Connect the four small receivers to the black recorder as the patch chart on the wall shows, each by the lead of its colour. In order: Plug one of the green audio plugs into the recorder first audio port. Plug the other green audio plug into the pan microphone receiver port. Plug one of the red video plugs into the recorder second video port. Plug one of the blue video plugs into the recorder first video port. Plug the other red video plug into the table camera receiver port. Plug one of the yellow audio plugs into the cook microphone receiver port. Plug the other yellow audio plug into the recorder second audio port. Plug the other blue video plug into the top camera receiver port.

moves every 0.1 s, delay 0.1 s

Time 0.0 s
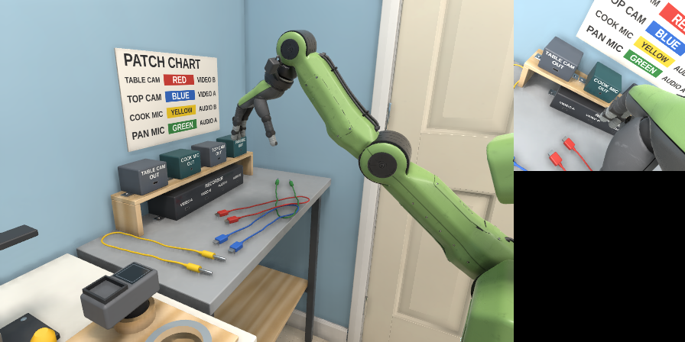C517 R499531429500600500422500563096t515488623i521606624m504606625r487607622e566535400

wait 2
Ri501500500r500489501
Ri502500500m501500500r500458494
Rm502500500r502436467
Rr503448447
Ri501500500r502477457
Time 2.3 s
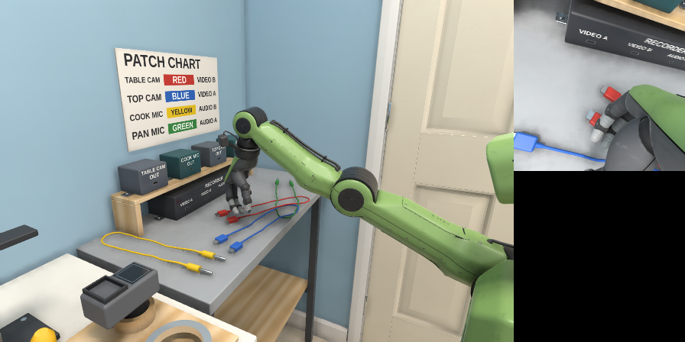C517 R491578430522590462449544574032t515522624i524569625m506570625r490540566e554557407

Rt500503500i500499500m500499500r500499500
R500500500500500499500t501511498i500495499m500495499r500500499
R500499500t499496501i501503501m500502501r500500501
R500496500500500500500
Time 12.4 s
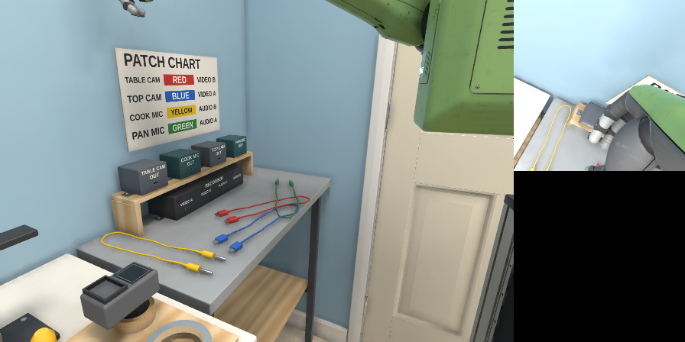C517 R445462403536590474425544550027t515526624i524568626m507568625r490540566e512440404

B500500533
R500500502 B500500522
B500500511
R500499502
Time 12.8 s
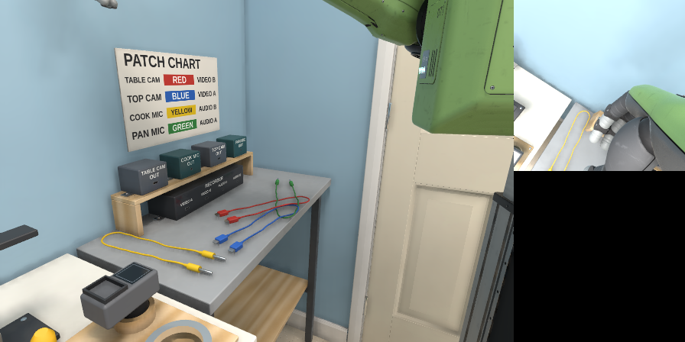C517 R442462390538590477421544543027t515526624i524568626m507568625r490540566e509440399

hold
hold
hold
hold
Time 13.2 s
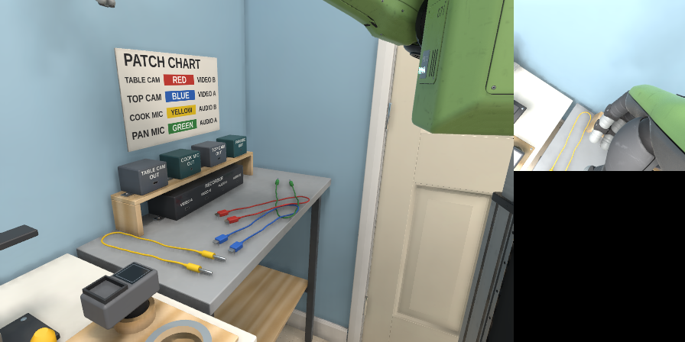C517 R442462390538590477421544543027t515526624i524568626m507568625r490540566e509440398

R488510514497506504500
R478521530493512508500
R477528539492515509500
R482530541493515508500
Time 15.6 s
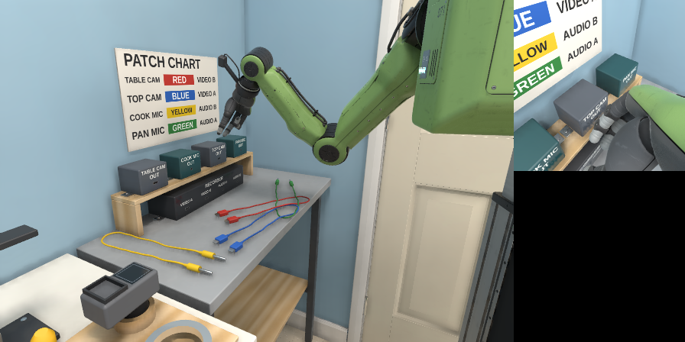C517 R478535472448585492517520597027t515526624i524568626m507568625r490540566e554539450

R516521531497519497500
R514520531497518497500
R513520531497518496500
R512519531497518496500
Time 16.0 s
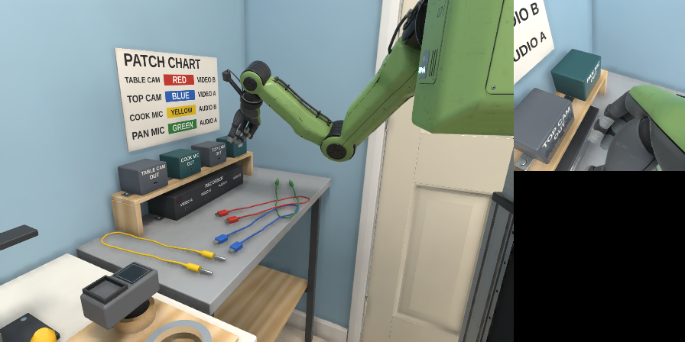C517 R484544486451587502544522587027t515526624i524568626m507568625r490540566e558537455

R510518531497518496500
R510517530496517496500
R511517529496518495500
R512517527496518495500
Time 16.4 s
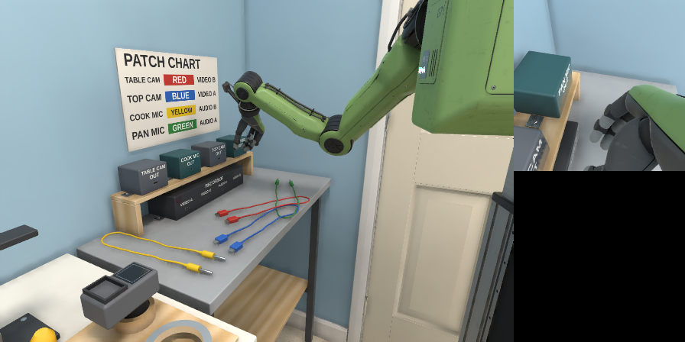C517 R488551498458590508564523573027t515526624i524568626m507568625r490540566e557534458

R513516525497517496500
R515516524497517495500
R516516522496518495500
R516516519495518495500
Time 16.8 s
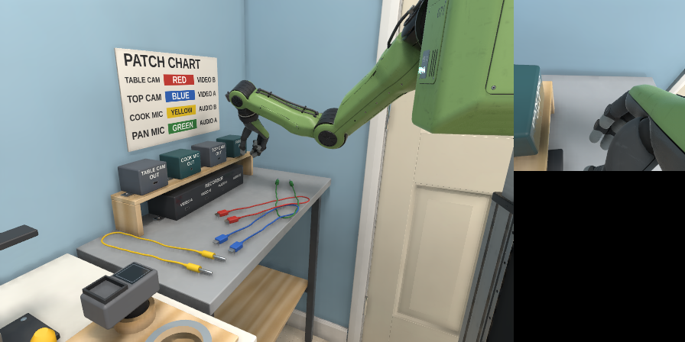C517 R495560510468594513585522548027t515526624i524568626m507568625r490540566e552529461

R517515516495517494500
R517515513495516494500
R517514509494516494500
R518514506494516493500
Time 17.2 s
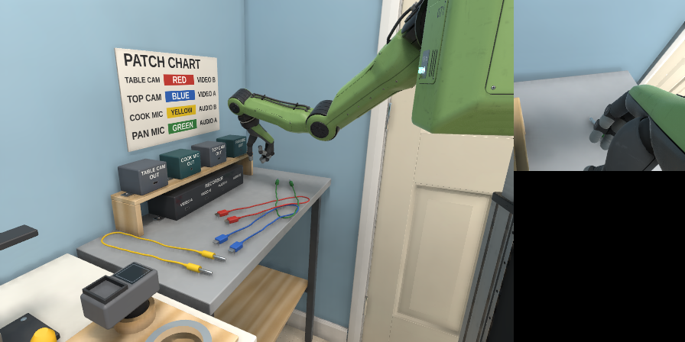C517 R501566516479597512595517527027t515526624i524568626m507568625r490540566e549525462

R518513503493516493500
R519513500493516493500
R519511496493515492500
R520510492493515492500
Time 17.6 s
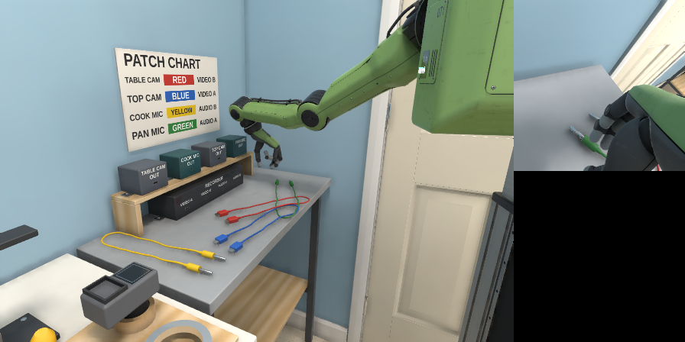C517 R511573516493600504600507499027t515526624i524568626m507568625r490540566e542516464

R521509489493515492500
R520508488493513492500
R512504492496508495500
R504501497
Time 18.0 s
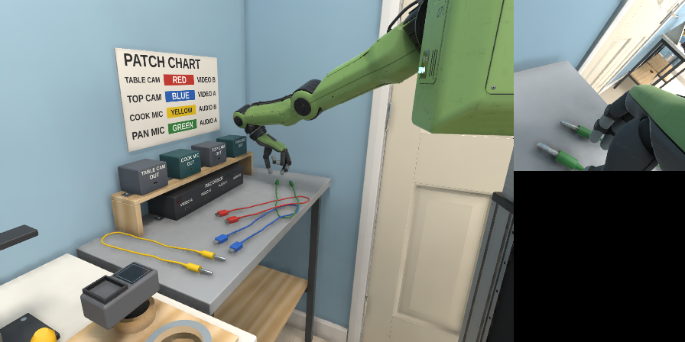C517 R519576512504600495598496480027t515526624i524568626m507568625r490540566e538510465

hold
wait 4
R499499499
hold
R500500499
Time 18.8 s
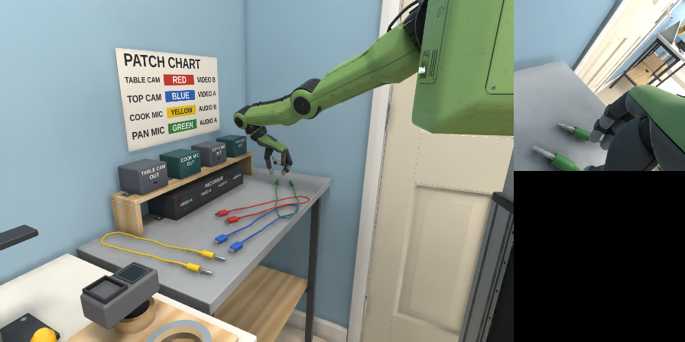C517 R519576512504600495598495480027t515526624i524568626m507568625r490540566e538510465

hold
hold
R501512506505497501500
R502523510509494503500
R502525508508494503500
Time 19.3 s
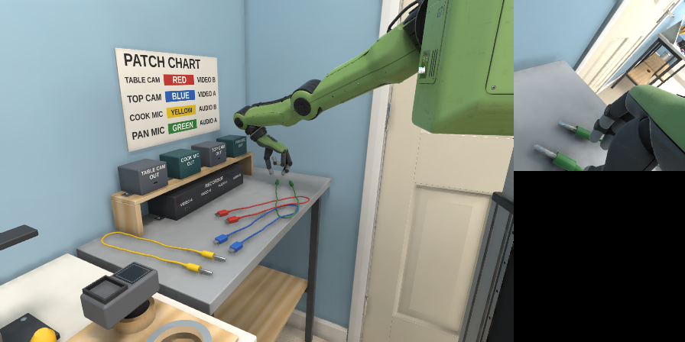C517 R519578513503600498598497482027t515526624i524568626m507568625r490540566e539512465

R501521505505496503500
R501516502
R500510500501500502500
R499506500
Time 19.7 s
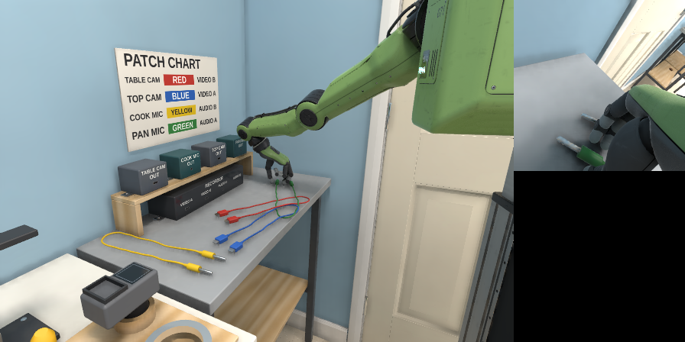C517 R520587515499600507599502487027t515526624i524567625m506567624r490540566e541517463

hold
hold
R498504500
R498502500500500500500t500504500i500496500m500498501
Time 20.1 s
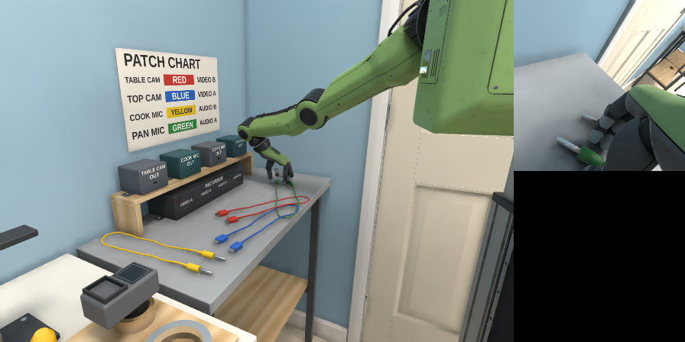C517 R520587515499600507599502487027t515526624i524567625m506567624r490540566e541517463

Ri500495500m500497501
Rt500504500i500494500m500496501
Rt500504500i500494500m500496501
Rt500504500i500494500m500496501
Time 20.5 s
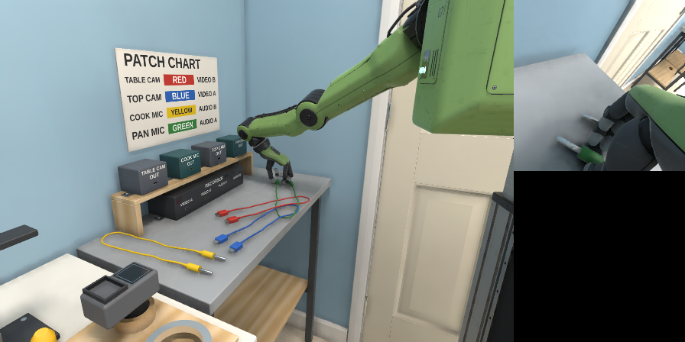C517 R520587515499600507599502487019t515530624i524562626m506565625r490540566e541517463

Ri500494499m500496500
Rt500504500i500494499m500496500
Rt500499500i500499500m500496501
Rm500496501
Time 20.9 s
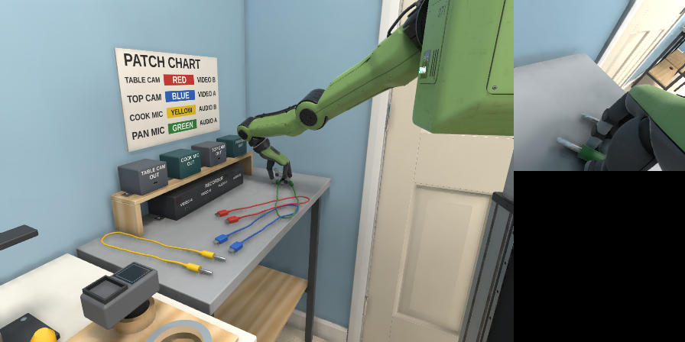C517 R520587515499600507599502487011t515532625i524557625m506560625r490540566e541517463

Rt500504499i499498499m500501500
Rt501512497i499495498m500500499r500500498
Rt501517495i498493498m500498498r500500497
Rt502516495m499496498
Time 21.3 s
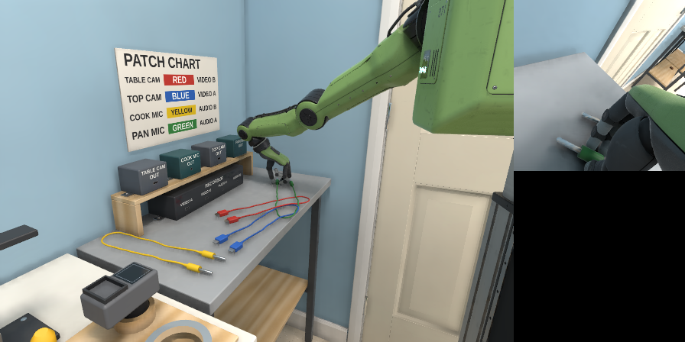C517 R520587515499600507599502487011t515532624i524557625m506559624r490540566e541517463

Ri498492497m499495498r500500497
R500500500r500500497
R499491500499500499500
R497481500499499498500r500500497
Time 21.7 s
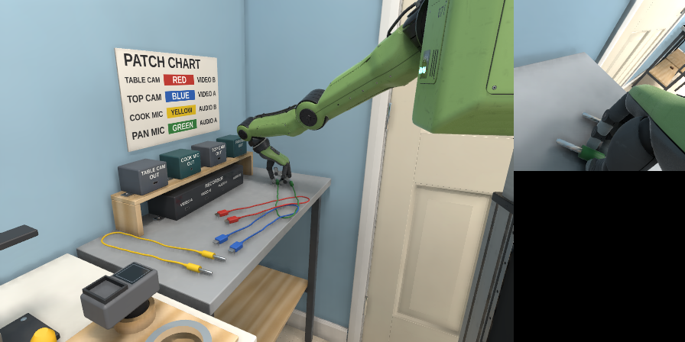C517 R520587516499600507599502487009t514534624i523557625m506559624r490540562e541517463

R491477499500493500500
R485480498500488503500r500501497
R482486496499485504500
R480491496499483505500
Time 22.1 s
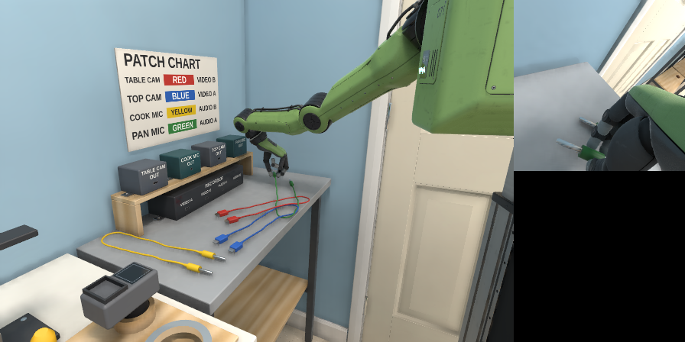C517 R515578515496600506600504500009t514534624i523557625m506559624r490541558e545521463

R480493494500483505500r500501498
R480492493500483505500
R481491491500483505500
R483492491500484504500
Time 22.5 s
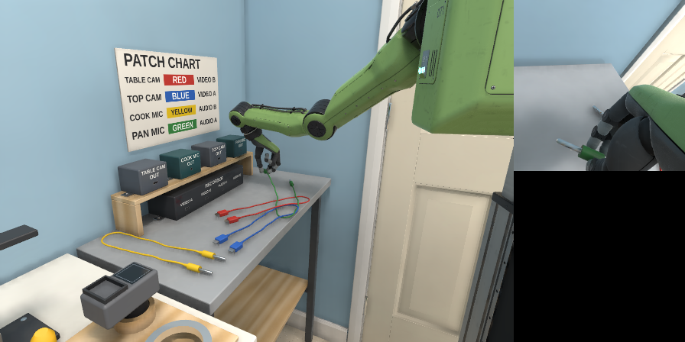C517 R506574512487599503596511525009t514534624i523557625m506559624r490542556e548526461

R490495494500490502500
hold
R499500500
R499500500500500500500
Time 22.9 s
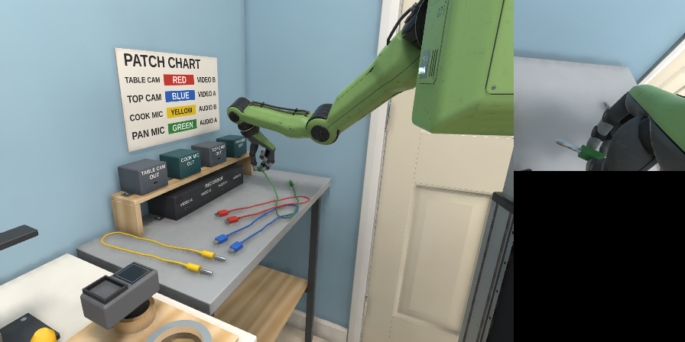C517 R502573510484599502592514537009t514534624i523557625m506559624r490542556e548527460

R499500500 B500500501
B500500504
B500500508
B500500507
hold
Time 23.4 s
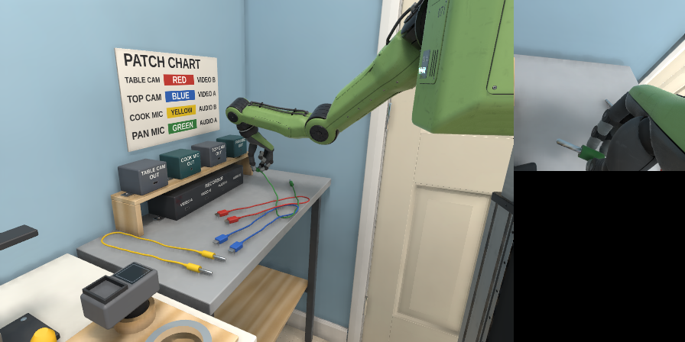C517 R500573509484599501591514538009t514534624i523557625m506559624r490542556e547527459

hold
hold
R499502494505496503500
R498504486509492506500
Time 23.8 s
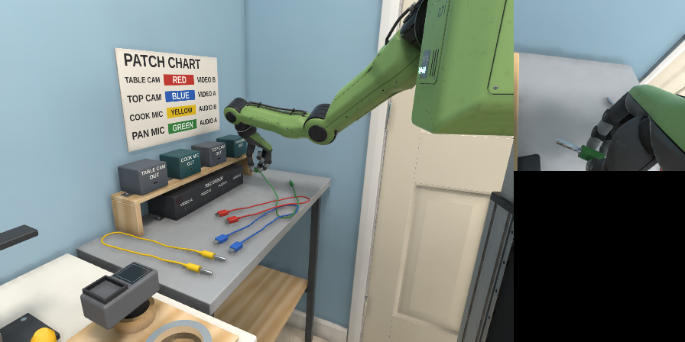C517 R499572508483599502591515539009t514534624i523557625m506559624r490542556e549529459

R498505476508488507500
R496505471505486507500
R494508469502484505500
R493510470498483502500
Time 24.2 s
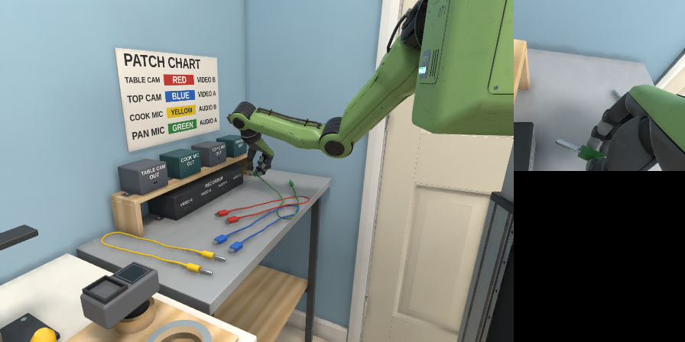C517 R498574500473596508582518555009t514534624i523557625m506559624r490542556e558537455

R491512471496483500500
R489512473494484498500
R488512477493484496500
R485511481493485496500
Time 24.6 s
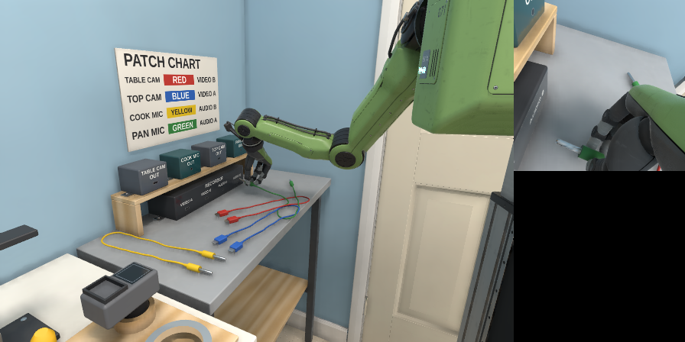C517 R494580486473596494563522574009t514534624i523557625m506559624r490542556e561543449

R482508491494490497500
R480504501495495499500t502513496m500494498r500501500
R482502505497498500500
R486500505498499501500
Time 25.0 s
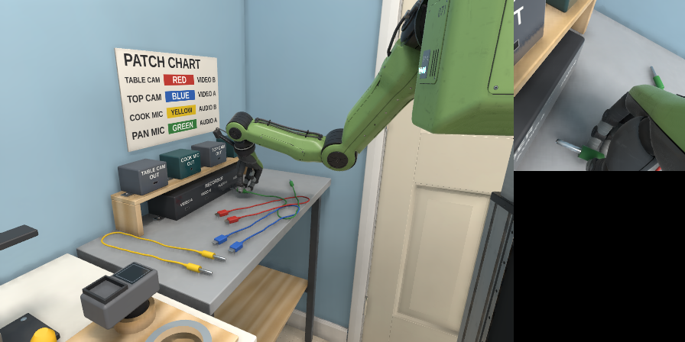C517 R487583483478596483554526580009t514534624i523557625m506559624r490543556e553541447

R493499504
hold
hold
hold
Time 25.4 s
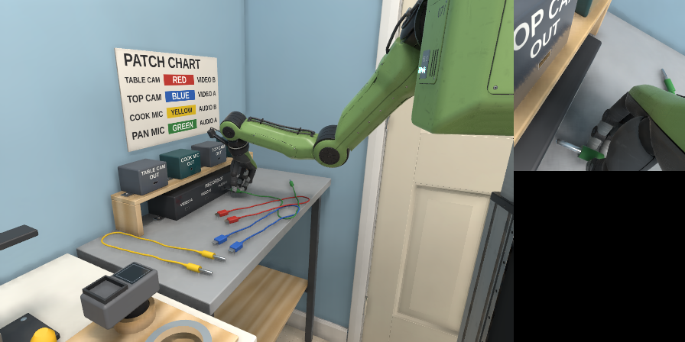C517 R484583484477596482553528580009t514534624i523557625m506559625r490543556e551540447

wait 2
R499501501
R497502502500500501500
R495501502
R495500502
